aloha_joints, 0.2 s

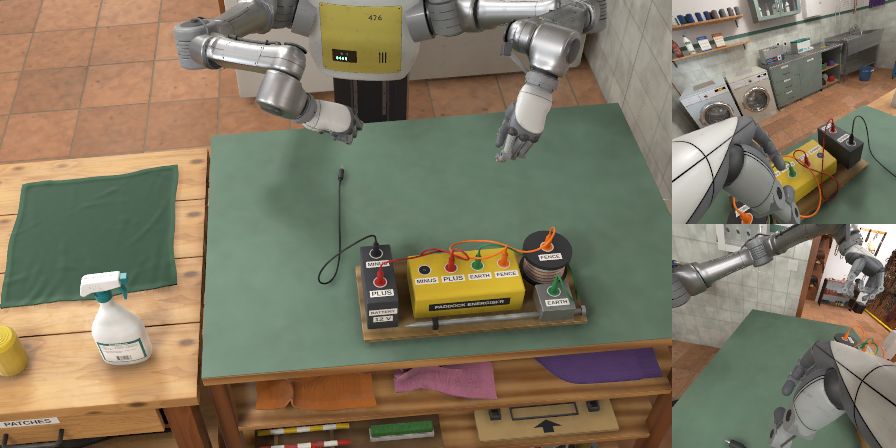R joints 102 42 -65 76 140 -84 -20, 585 8 214, -41 -2 -91, -1 100 -2, 8, tips 17 34 122, 18 68 123, 7 47 80, -11 44 72. L joints 103 81 -74 89 106 -66 41, 703 352 296, 1 -38 -93, -100 0 0, 11, tips 16 -31 122, 18 -70 124, 7 -47 80, -11 -43 71. Torso joints 559. Base. Camera 1958 244 1459, -66 -12 -74, -14 99 -4
[1.793, 1.417, -1.296, 1.552, 1.855, -1.154, 0.720, 0.11, 0.016, -0.031, 0.122, 0.018, -0.070, 0.124, 0.007, -0.047, 0.080, -0.011, -0.043, 0.071, 1.773, 0.730, -1.138, 1.330, 2.447, -1.461, -0.342, 0.07, 0.017, 0.034, 0.122, 0.018, 0.068, 0.123, 0.007, 0.047, 0.080, -0.011, 0.044, 0.072, 0.559, 0.000, 0.000, 0.000]

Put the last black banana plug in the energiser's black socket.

[1.795, 1.416, -1.295, 1.548, 1.856, -1.158, 0.719, 0.10, 0.016, -0.031, 0.122, 0.018, -0.070, 0.124, 0.007, -0.047, 0.080, -0.011, -0.043, 0.071, 1.682, 0.706, -1.147, 1.303, 2.520, -1.496, -0.353, 0.07, 0.017, 0.034, 0.122, 0.018, 0.068, 0.123, 0.007, 0.047, 0.081, -0.011, 0.044, 0.072, 0.558, 0.000, 0.000, 0.000]
